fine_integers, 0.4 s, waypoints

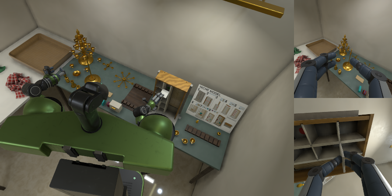R 589 -252 1148, 81 -57 14, -12 8 99, 0, tips 0 -9 144, 12 7 146, -12 7 146. L 501 436 1374, 91 25 -35, 26 -97 0, 34, tips 0 26 145, 12 -25 147, -12 -25 146. Base. Camera -217 -183 2276, 56 2 -83, 14 -99 6
58942,-25197,114773,13123,6818,7886,0,0,-875,14412,1151,711,14628,-1151,733,14620,50109,43623,137437,-24358,-3211,-16981,3367,0,2562,14516,1151,-2510,14678,-1151,-2520,14648,0,0,0

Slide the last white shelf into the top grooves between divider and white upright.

59212,-25327,114807,13127,6827,7890,0,0,1132,13393,1152,-980,13737,-1151,-894,13785,50115,43625,137434,-24352,-3204,-16978,3359,0,2570,14512,1151,-2521,14672,-1151,-2531,14642,0,5,-1
